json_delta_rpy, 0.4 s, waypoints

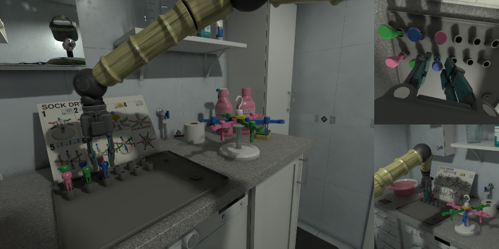R 898 56 90, 1 0 -100, -28 -96 0, 32. Base. Camera 326 224 307, 71 -66 -22, -69 -72 -5

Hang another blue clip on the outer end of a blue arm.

{"arm": {"position": {"x": 0.4, "y": -0.1, "z": -0.5}, "grip": 0.01}, "base": {"forward": 0.1, "left": 0.1, "turn_left": 0.0}}
